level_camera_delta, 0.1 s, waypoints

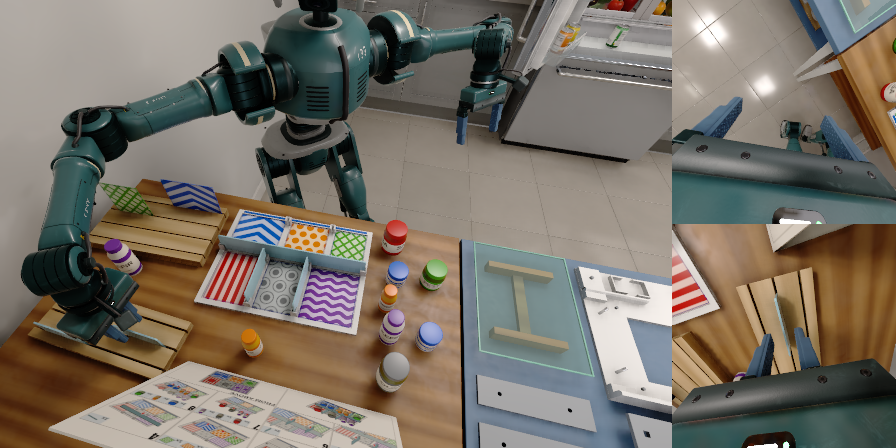R -371 620 235, 0 100 0, -28 0 -96, 30. L 391 526 733, 15 95 -26, -86 0 -51, 110. Base. Camera 710, 3 78 62, 100 -3 0

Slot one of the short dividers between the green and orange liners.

R500522501500500500485 L500500499501500500500 B500500500
